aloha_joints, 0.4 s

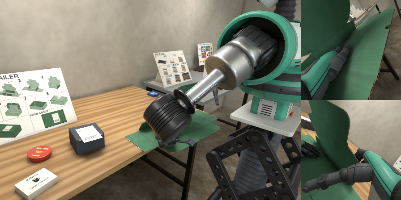R joints -26 89 -20 136 -39 -21 110, 344 -180 915, 30 31 -90, 83 39 41, 92, tips 92 -24 86, 23 81 105, 5 84 111, -13 78 106, -32 69 91. L joints 30 55 -86 98 -112 -10 156, 343 88 729, 23 -34 -91, -53 74 -41, 30, tips 55 -104 75, 27 -144 96, 4 -154 101, -18 -145 97, -39 -122 85. Torso joints 332. Base. Camera -159 814 1308, 62 -69 -36, -73 -69 6
[0.529, 0.952, -1.504, 1.705, -1.958, -0.172, 2.723, 0.31, 0.055, -0.104, 0.075, 0.027, -0.144, 0.096, 0.004, -0.154, 0.101, -0.018, -0.145, 0.097, -0.039, -0.122, 0.085, -0.446, 1.550, -0.352, 2.380, -0.674, -0.369, 1.920, 0.95, 0.092, -0.024, 0.086, 0.023, 0.081, 0.105, 0.005, 0.084, 0.111, -0.013, 0.078, 0.106, -0.032, 0.069, 0.091, 0.332, 0.000, 0.000, 0.000]

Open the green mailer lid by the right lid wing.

[0.529, 0.951, -1.502, 1.701, -1.952, -0.161, 2.724, 0.30, 0.055, -0.103, 0.076, 0.027, -0.143, 0.097, 0.004, -0.151, 0.104, -0.019, -0.143, 0.100, -0.039, -0.122, 0.085, -0.026, 1.230, -0.514, 2.400, 0.066, -0.748, 1.231, 0.95, 0.092, -0.024, 0.086, 0.023, 0.081, 0.104, 0.005, 0.084, 0.111, -0.013, 0.078, 0.106, -0.032, 0.069, 0.091, 0.332, 0.000, 0.000, 0.000]
